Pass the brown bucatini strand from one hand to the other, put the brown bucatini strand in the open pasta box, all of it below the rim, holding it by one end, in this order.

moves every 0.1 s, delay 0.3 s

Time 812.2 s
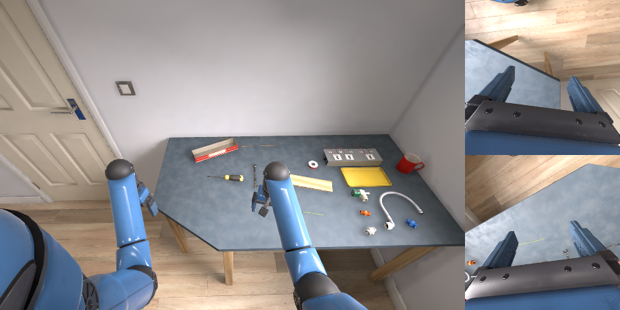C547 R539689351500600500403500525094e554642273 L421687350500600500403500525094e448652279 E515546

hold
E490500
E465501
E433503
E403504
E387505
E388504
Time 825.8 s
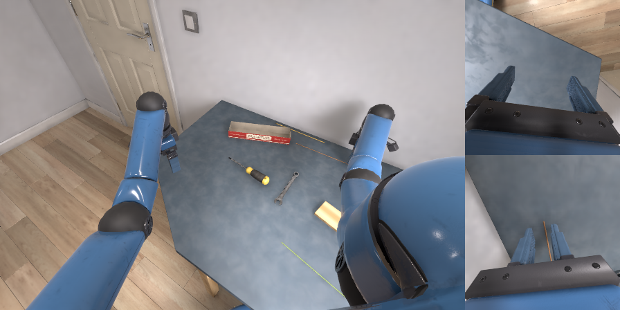C548 R629672394500600500448500415031e588617325 L450648372500600500442500581094e452608294 E475548

R499505500
R500505500
R500505499
R500505500
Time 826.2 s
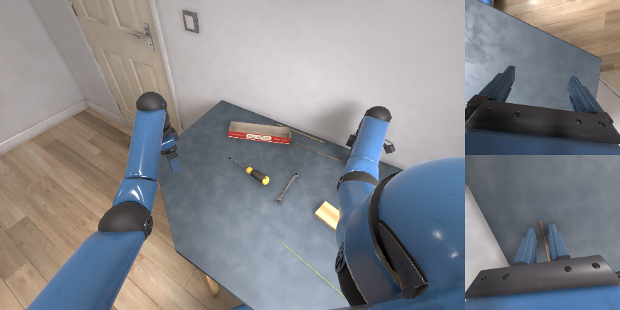C548 R627674394500600500448500415024e587619325 L450648372500600500442500581094e452608294 E475548

R500506500
R500505500
R500500500
hold
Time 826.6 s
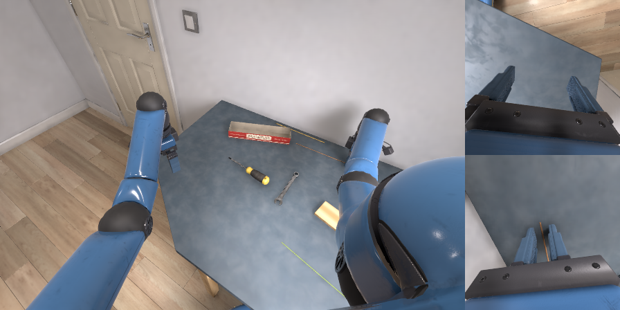C548 R626676394500600500448500415024e587619325 L450648372500600500442500581094e452608294 E475548

hold
hold
hold
hold
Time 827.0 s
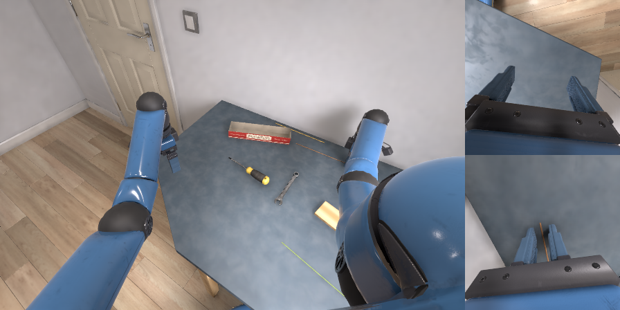C548 R627677394500600500448500415024e587619325 L450648372500600500442500581094e452608294 E475548

R500500500500500500476
hold
hold
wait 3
R500499499
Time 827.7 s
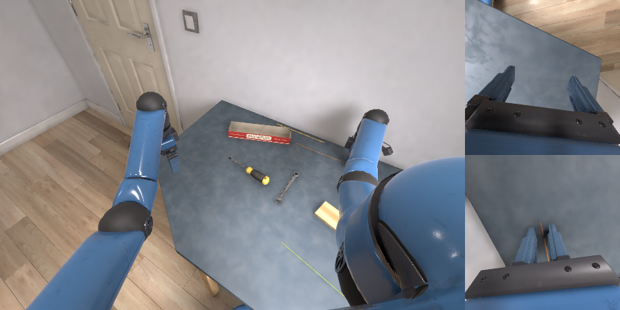C548 R627677394500600500448500415023e587619325 L450648372500600500442500581094e452608294 E475548

R500493499
R500484500
R500472500
R499464500
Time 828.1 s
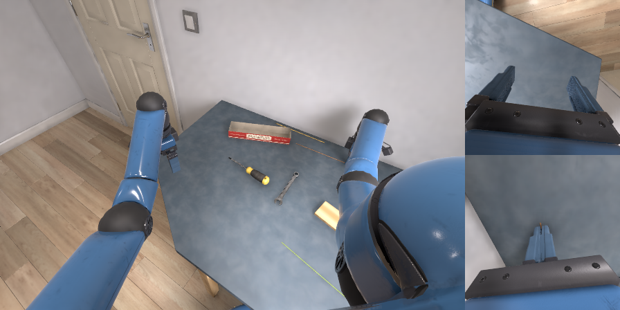C548 R626677394500600500448500415001e587619325 L450648372500600500442500581094e452608294 E475548

R499473499
R500490499
hold
hold
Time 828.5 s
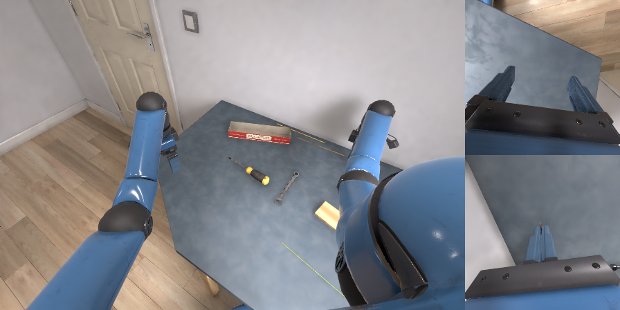C548 R626666394500600500448500415001e587618325 L450648372500600500442501581094e452608294 E475548

R486492501500499500500 L500500500500500500460
R470484503500497500500 L500500500500500500460
R458485506500493500500 L499500499500500500460
R452489510500489500500
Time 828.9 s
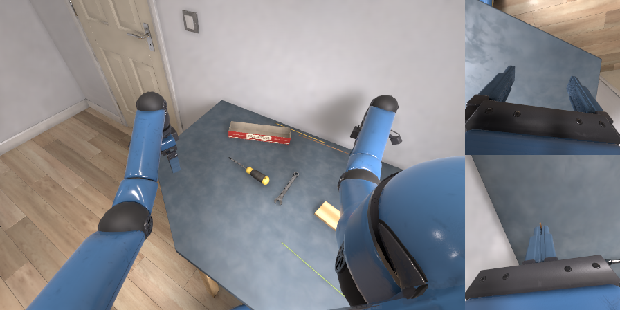C548 R626663394500600500448500415001e587617325 L450648372500600500442500581094e452608294 E475548

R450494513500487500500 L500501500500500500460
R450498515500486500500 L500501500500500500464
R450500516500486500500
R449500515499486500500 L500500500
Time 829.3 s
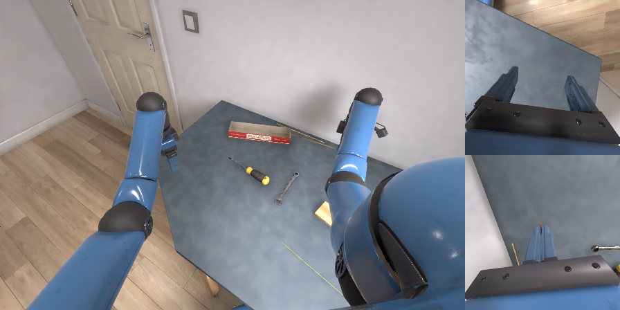C548 R610657397500600500457500410001e579622326 L450648372500600499442500581076e452608294 E475548

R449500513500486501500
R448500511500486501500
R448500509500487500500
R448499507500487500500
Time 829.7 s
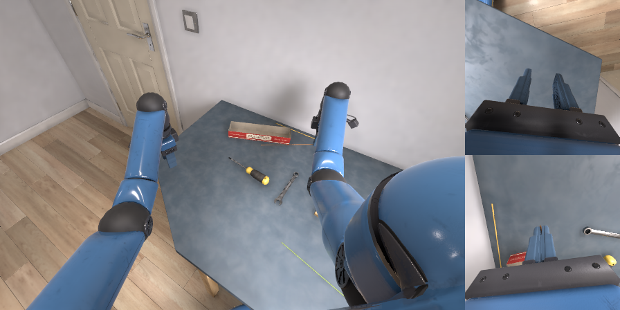C548 R587657403501600500477500403001e568622329 L450648372500600499442501581040e452608294 E475548

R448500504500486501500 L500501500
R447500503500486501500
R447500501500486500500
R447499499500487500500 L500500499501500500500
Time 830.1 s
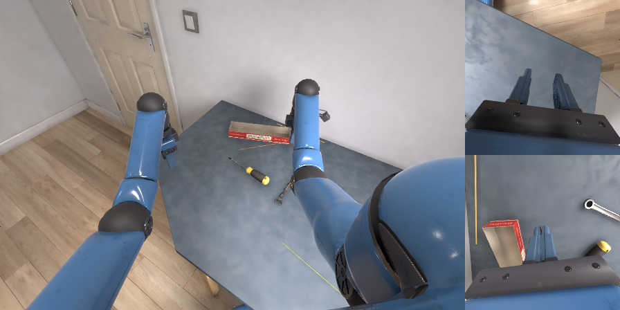C548 R564657407501600500498500400001e557622331 L450648372500600499442501581040e452608294 E475548

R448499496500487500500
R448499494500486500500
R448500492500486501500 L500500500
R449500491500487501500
